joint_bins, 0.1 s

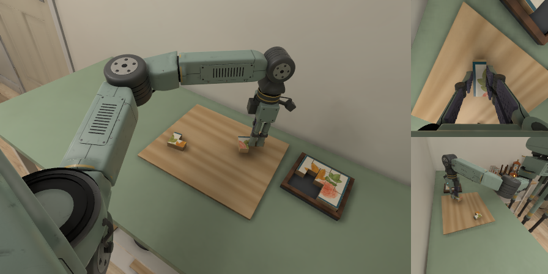R joints -44 102 85 87 78 96 2, 785 -7 64, 0 0 -100, -72 -69 0, 27. Torso joints 571. Base. Camera 219 -235 581, 59 44 -68, 66 -75 9

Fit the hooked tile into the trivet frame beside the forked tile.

131 131 128 128 125 128 103 46 128 128 128 128
